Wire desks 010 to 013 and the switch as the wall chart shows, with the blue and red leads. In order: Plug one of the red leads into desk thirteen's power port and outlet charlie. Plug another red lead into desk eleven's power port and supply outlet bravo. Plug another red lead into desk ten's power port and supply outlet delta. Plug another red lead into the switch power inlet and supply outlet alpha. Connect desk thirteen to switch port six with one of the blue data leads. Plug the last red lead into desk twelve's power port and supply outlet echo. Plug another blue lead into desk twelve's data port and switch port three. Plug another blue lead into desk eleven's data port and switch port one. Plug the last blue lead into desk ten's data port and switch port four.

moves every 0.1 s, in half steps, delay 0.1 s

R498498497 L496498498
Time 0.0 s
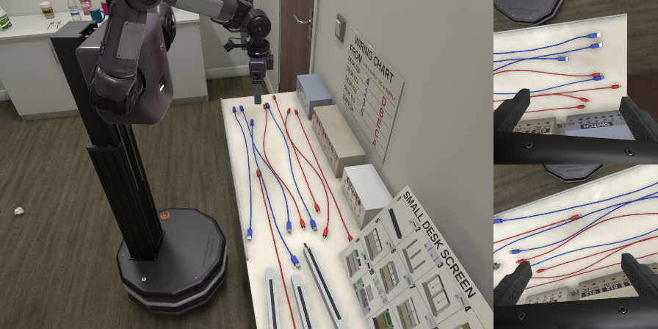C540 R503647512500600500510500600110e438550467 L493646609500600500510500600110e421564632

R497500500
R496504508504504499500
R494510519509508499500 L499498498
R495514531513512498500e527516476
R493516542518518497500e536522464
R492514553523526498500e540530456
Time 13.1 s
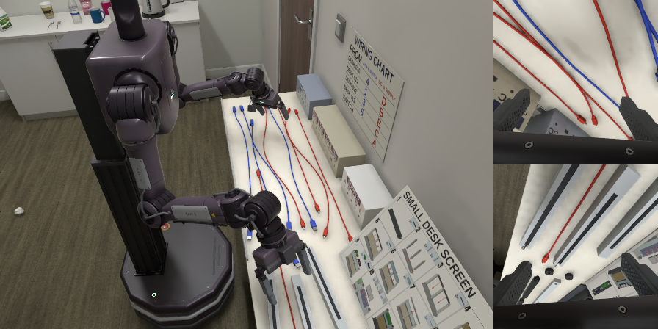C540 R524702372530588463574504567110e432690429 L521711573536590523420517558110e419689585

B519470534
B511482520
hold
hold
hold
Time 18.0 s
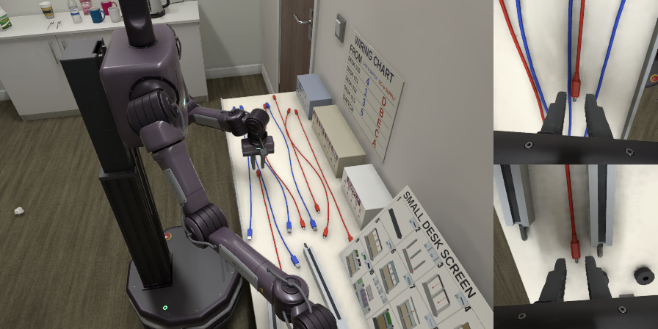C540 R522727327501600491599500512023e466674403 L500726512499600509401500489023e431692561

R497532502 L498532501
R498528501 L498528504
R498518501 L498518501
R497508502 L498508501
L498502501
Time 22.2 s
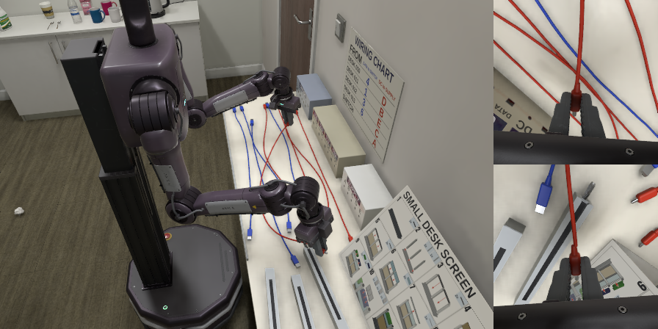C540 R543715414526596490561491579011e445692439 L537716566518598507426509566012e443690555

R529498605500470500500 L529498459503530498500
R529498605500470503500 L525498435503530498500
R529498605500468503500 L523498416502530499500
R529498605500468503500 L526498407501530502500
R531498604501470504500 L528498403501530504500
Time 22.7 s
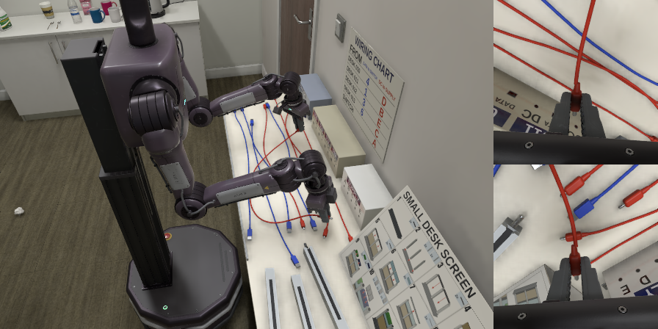C540 R551715444526596497535493593011e452691442 L545716550521598504449508585012e449688552

R534498591499470506500 L529498400501532504500
R536498573498468504500 L529500397501532504500
R539502543496466505500 L529502397501532504500
R541508522496468505500 L530506399502530506500
R533518508496470505500 L529516410502524506500
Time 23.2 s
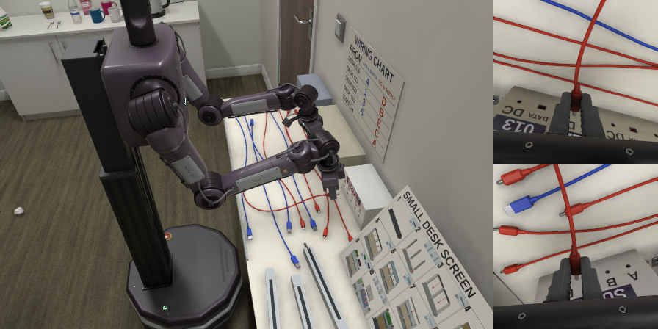C540 R562716463521598502506497600011e466687448 L554716522517599500477504597012e463680544

R522530504495472506500 L526528430502518506500e556456482
R511534502496482508500 L519532459502510506500e546460492
R503532500497492507500 L512530482501504504500e534470495
R497522500498496511500 L502520496501500504500e520480498
R496510501498500514500 L498508501501500504500
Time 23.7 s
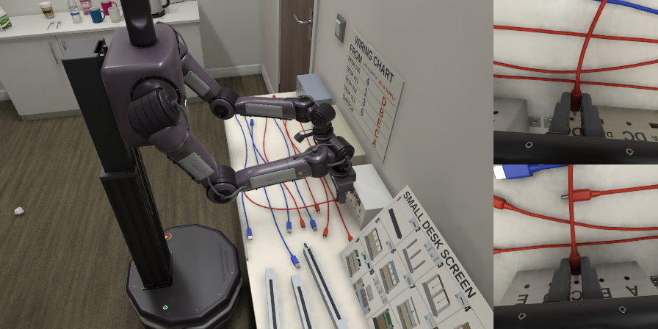C540 R567725464513599502488499599011e472684449 L560725508511599501488501599012e473672541

R497502502497500510500 L497502502
L497500502
hold
hold
hold
R502496499 L501498502501500502500
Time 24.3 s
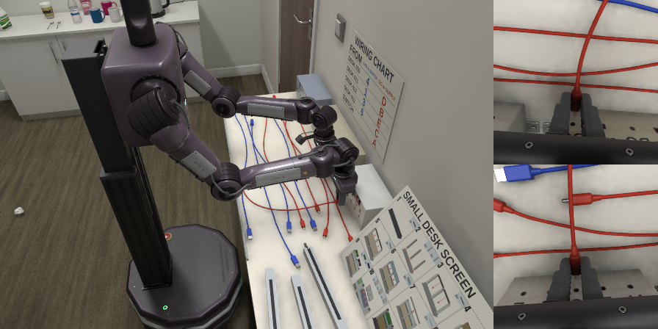C540 R567726464507600501487500599011e474682449 L560725508509600501488500599012e473671541

R506496498501500502500 L506500501
R513498501 L511498502
R517498503500500503500 L517498503
R518496504 L518498502
R518496504498500501500 L517498503
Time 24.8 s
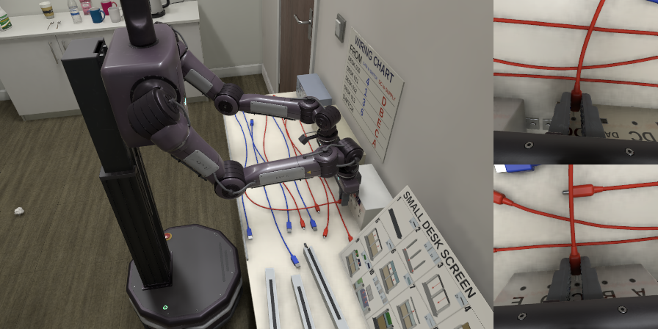C540 R570726464505600501488500599011e479679449 L564726508508600501488500599012e477666541

R511498502 L510496503
R511498502 L507498503
L507498503
hold
hold
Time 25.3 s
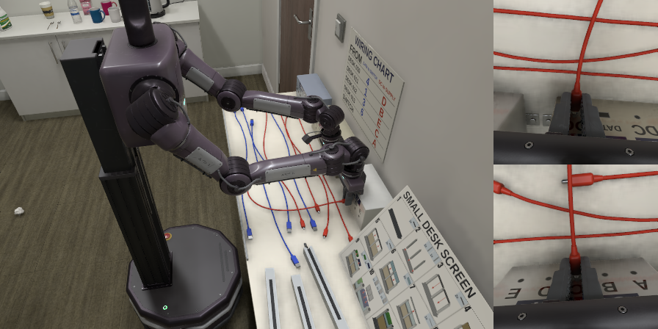C540 R572726464503600500487500599011e481677449 L565725508507600502488499599012e479664540

R511498502 L510498503
R517498503501500494500 L515498504499500496500
R520498503501500492500 L520498503500498493500
R518496504 L518498504500498493500
R518496504501502494500 L518498504500500493500
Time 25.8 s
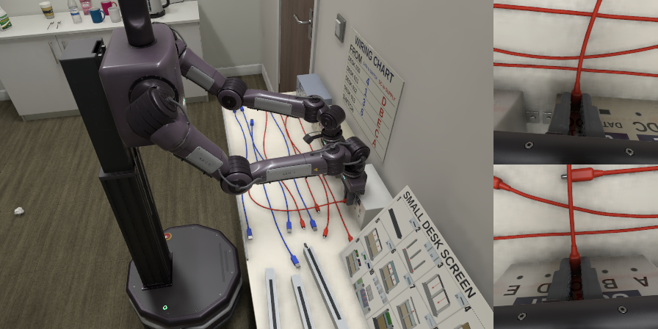C540 R573726464505600500487500599011e482677449 L566725508508600502488499599012e480662540

hold
hold
R511496502 L511498502498498494500
R506496501500500497500 L507498503498498497500
R501496502500500500500 L501498502499500498500
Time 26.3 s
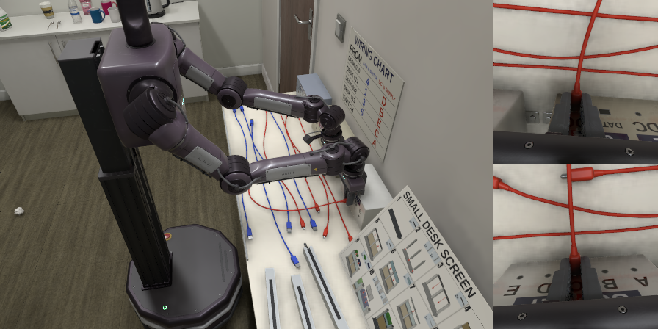C540 R573726464505600500487500599011e482676449 L566726508508600502488499599012e480662540

R497496502 L497498502
R497496502502502499500 L497498502499500498500
hold
hold
R500496503500500500500
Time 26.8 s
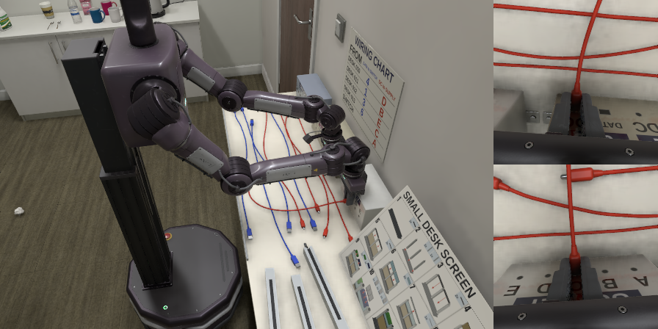C540 R573726464504600501488500599011e481677449 L566725508508600501488500599012e479664541

R501496502500500500511 L500498503500498500511
hold
hold
hold
hold
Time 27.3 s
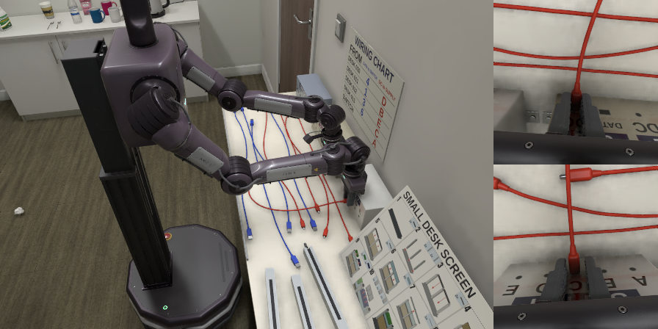C540 R573726465504600501488500599022e482677450 L567725508508600501488500599023e479664540

hold
L497498500
Le512486503
Le517478507
Le517476507
Le518476504
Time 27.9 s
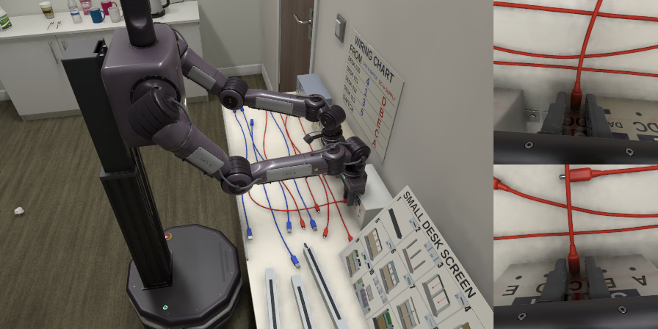C540 R573726465504600501488499599022e482677450 L567725508508600501488500599023e481661542

R496492498500500493500 L492490499
R490482497501500484500 L487480499
R478466496503500483500 L476464500
R466450497503502483500 L470448502e485518493
R468454496502510486500 L472458516499496496500e482520498
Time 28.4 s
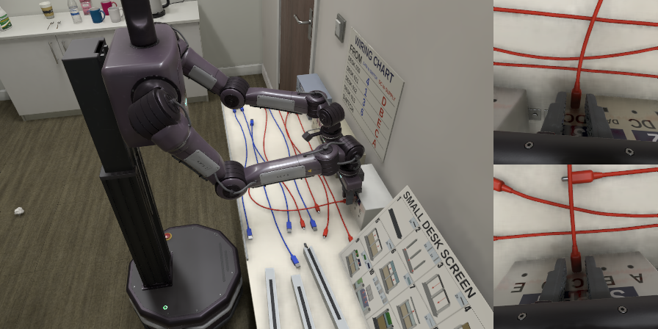C540 R570720464514599503488499599022e473683449 L564720508508600501488500599023e479665541

R475472493503518490500 L479476532498490494500e477528509
R485488489505526494500 L483492552498484494500
R488496487505534496500 L486498562500482493500
R489498485503536498500 L485500568500482493500
R489498485504536499500 L484498566501482494500
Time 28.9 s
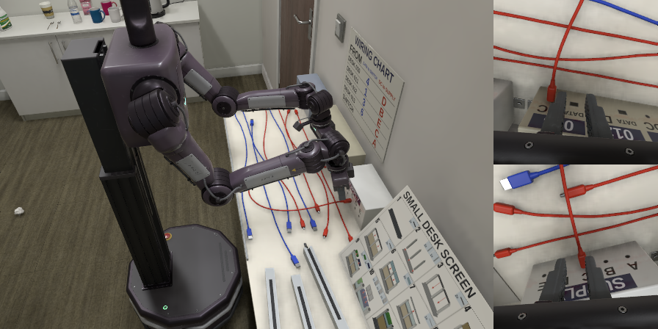C540 R565715461522598502511496599022e466686446 L559715520514599501475502597023e470675545

R488498487504536499500 L484498566499480496500
R488500487503536500500 L485498565499480496500
R489498485502536503500e505498494 L485500568502480496500
R489498485501534504500 L485500568502480496500
R489498485501536504500 L485500568500480497500
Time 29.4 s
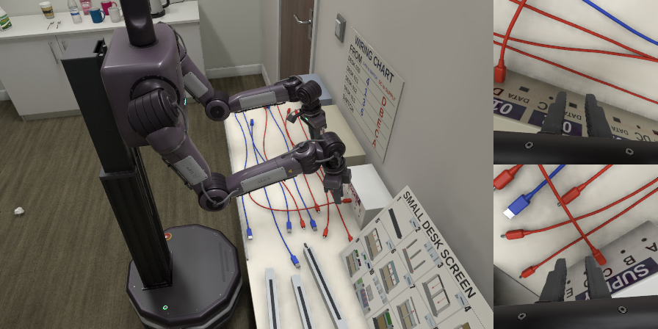C540 R563715457521598497545493589022e465687443 L555715538518598505458503590023e463681550

R489498485501536504500 L485498565500480497500
R489498485501536504500 L485498565502480499500
R487498485499536506500 L484498566502482499500
R487498485498536504500 L484498566502482499500
R488498487498536504500 L484498566502480499500e500500520
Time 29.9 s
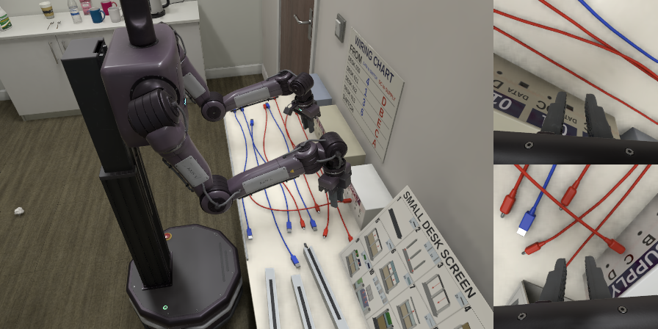C540 R560715452514599491573496568022e467686439 L552715557519598509441504581023e458683555

R489498485496536505500 L485498565503480500500e501498522
R489498485495536504500 L485498565503480500500e498500524
R489500485496536501500 L484500566503480500500
R488500484497536500500 L485498565501480502500
R488498484497536500500 L485496565501480502500
